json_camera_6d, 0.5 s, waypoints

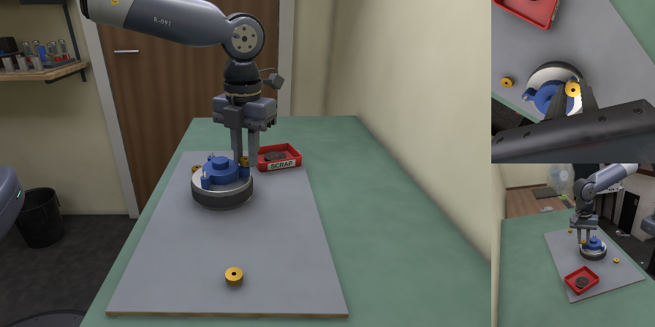R 0 -11 608, 3 89 46, 85 22 -47, 23. Camera 365, -3 -89 -46
{"arm": {"position": [0.000, -0.011, 0.608], "rotation": [0.520, -0.411, 0.749, 0.854, 0.216, -0.474], "gripper": 0.023}}

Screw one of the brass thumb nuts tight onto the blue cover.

{"arm": {"position": [0.000, -0.011, 0.608], "rotation": [0.737, -0.332, 0.589, 0.675, 0.320, -0.665], "gripper": 0.012}}
